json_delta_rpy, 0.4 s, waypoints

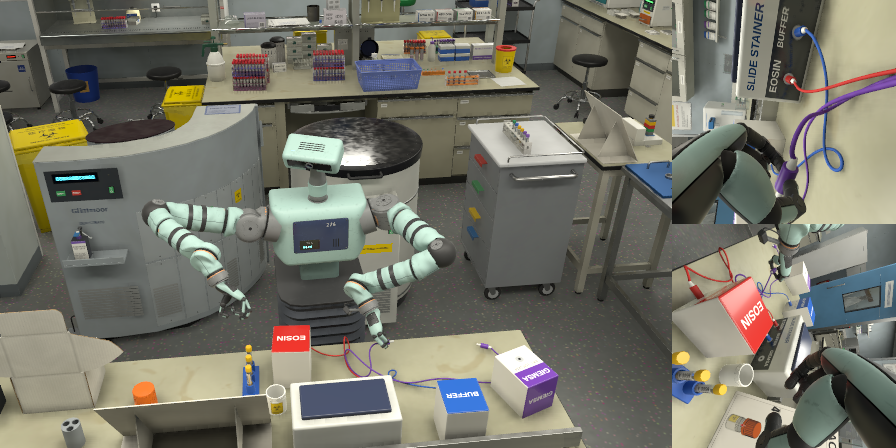R 418 -300 251, 45 -16 -88, 34 94 0, 19, tips 14 17 90, 14 62 92, 5 36 62. L 413 165 93, 11 54 -84, -99 9 -8, 5, tips 15 -26 90, 15 -49 92, 5 -38 53. Base. Camera 1918 -198 1427, -86 12 -50, 14 99 -1

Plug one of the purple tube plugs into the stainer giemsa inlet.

{"right": {"position": {"x": 0.1, "y": -0.1, "z": -0.2}, "thumb": {"thumb_x": 0.0, "thumb_y": -0.1, "thumb_z": 0.0}, "index": {"index_x": -0.1, "index_y": 0.4, "index_z": 0.0}, "middle": {"middle_x": 0.0, "middle_y": 0.0, "middle_z": 0.1}}, "left": {"position": {"x": 19.0, "y": -28.0, "z": 11.7}, "rotation": {"roll": -0.7, "pitch": -1.6, "yaw": -16.9}, "grip": 0.00, "thumb": {"thumb_x": 2.1, "thumb_y": -21.6, "thumb_z": -13.1}, "index": {"index_x": 4.6, "index_y": 20.1, "index_z": -16.0}, "middle": {"middle_x": 0.0, "middle_y": 0.0, "middle_z": -0.1}}, "base": {"forward": 0.0, "left": -0.2, "turn_left": 0.0}}
